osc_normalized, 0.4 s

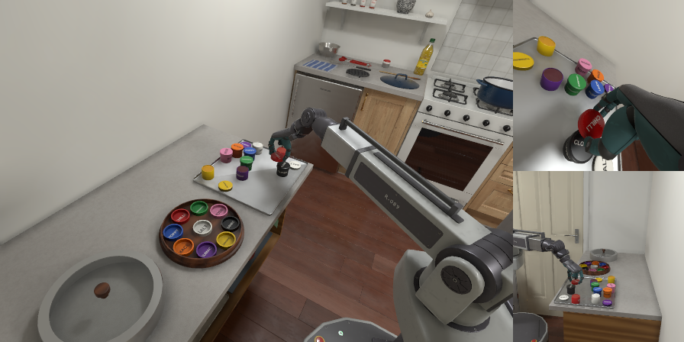R 493 -536 948, 0 1 -100, 81 -58 0, 46, tips 15 15 122, 24 77 123, 7 75 123, -8 28 66, -16 31 57. Camera 508 419 1565, 5 -80 -60, -99 -13 9

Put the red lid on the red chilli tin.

[-0.080, -0.513, -0.017, 0.001, -0.001, -0.391, 0.32, 0.000, 0.000, 0.000, 0.000, 0.000, 0.000, 0.000, 0.000, 0.000, 0.001, -0.003, -0.011, 0.000, 0.000, 0.000]
